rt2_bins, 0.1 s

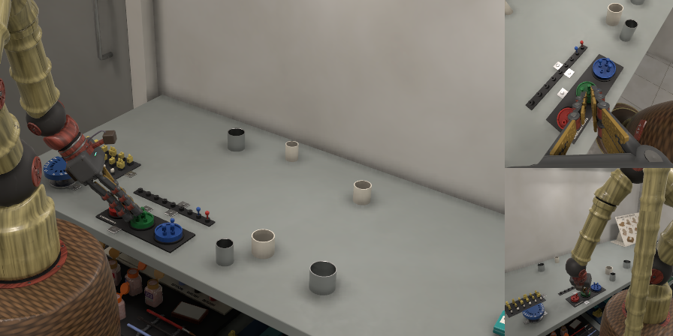R 361 25 48, 33 -48 -82, -82 -58 1, 8. Base. Camera -763 -1096 1063, 71 50 -50, 58 -82 0

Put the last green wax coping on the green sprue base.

0 128 128 128 128 128 128 231 128 128 128
